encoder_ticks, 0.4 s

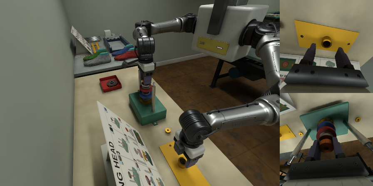R joints 89 12 -89 77 89 -91 -102, 580 -3 215, 0 0 -100, -23 -97 0, 37. L joints 68 39 -72 65 73 -86 12, 639 348 75, 0 0 -100, 19 98 0, 58. Torso joints 309. Base. Camera 907 493 572, -40 -69 -60, -85 52 -4
3064,2186,1040,2921,3062,1009,888,37,2819,2495,1233,2783,2879,1068,2189,58,309,0,0,2048

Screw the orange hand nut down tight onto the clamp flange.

3047,2185,1055,2922,3041,1004,1515,27,2815,2492,1232,2776,2877,1075,2186,58,315,0,0,2048
